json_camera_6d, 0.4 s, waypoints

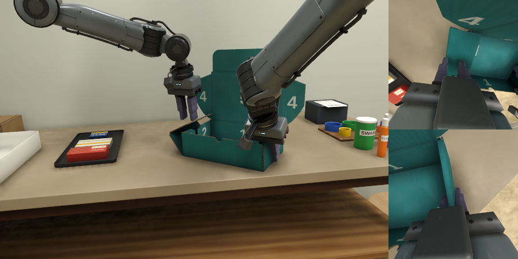R 208 66 802, 31 70 64, 84 12 -53, 13. L -17 -44 929, 13 90 41, 83 12 -54, 27. Base. Camera 317, -4 -96 -28
{"right": {"position": [0.208, 0.066, 0.802], "rotation": [0.453, -0.702, 0.549, 0.836, 0.122, -0.535], "gripper": 0.013}, "left": {"position": [-0.017, -0.044, 0.929], "rotation": [0.537, -0.411, 0.737, 0.833, 0.120, -0.540], "gripper": 0.027}, "base": [0.000, 0.000, 0.000]}

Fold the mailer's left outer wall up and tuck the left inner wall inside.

{"right": {"position": [0.208, 0.075, 0.801], "rotation": [0.443, -0.726, 0.526, 0.835, 0.120, -0.537], "gripper": 0.010}, "left": {"position": [-0.015, -0.043, 0.925], "rotation": [0.537, -0.411, 0.737, 0.833, 0.120, -0.540], "gripper": 0.066}, "base": [0.000, 0.000, 0.000]}
